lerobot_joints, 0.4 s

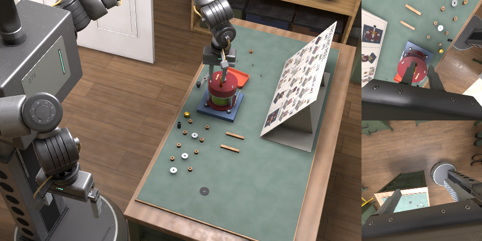R joints 158 38 -140 107 -78 46 -135, 440 -371 458, 0 0 -100, -99 -10 0, 110. L joints 117 44 -129 94 -69 19 61, 543 399 217, 0 -1 -100, -97 -25 0, 33. Torso joints 846. Base. Camera 868 -813 1418, -23 61 -76, 93 37 2
{"right_j1.pos": 157.8, "right_j2.pos": 37.7, "right_j3.pos": -140.1, "right_j4.pos": 106.9, "right_j5.pos": -78.2, "right_j6.pos": 46.2, "right_j7.pos": -135.3, "right_grip.pos": 100, "left_j1.pos": 117.4, "left_j2.pos": 43.9, "left_j3.pos": -129.1, "left_j4.pos": 93.8, "left_j5.pos": -68.9, "left_j6.pos": 18.6, "left_j7.pos": 61.3, "left_grip.pos": 30, "t1.pos": 845.8, "forward.pos": 0.0, "left.pos": 0.0, "turn_left.pos": 0.0}

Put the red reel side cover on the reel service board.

{"right_j1.pos": 157.7, "right_j2.pos": 37.8, "right_j3.pos": -140.1, "right_j4.pos": 107.0, "right_j5.pos": -78.1, "right_j6.pos": 46.0, "right_j7.pos": -135.2, "right_grip.pos": 100, "left_j1.pos": 117.9, "left_j2.pos": 46.3, "left_j3.pos": -132.8, "left_j4.pos": 86.1, "left_j5.pos": -69.4, "left_j6.pos": 20.3, "left_j7.pos": 47.4, "left_grip.pos": 30, "t1.pos": 846.9, "forward.pos": 0.0, "left.pos": 0.0, "turn_left.pos": 0.0}
